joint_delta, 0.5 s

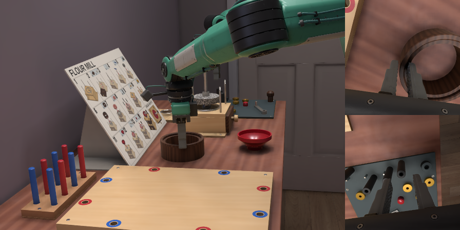R joints 93 61 -104 100 -90 79 -140, 582 -375 925, 0 0 -100, -1 -100 0, 34. L joints 89 45 -108 99 -94 72 -112, 589 251 857, 0 1 -100, 25 -97 -1, 15. Torso joints 638. Base. Camera 317 1379 1253, 24 -93 -26, -97 -24 -6

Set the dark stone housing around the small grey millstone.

R500500500501500500500500 L516506509510512519500485 B500500500
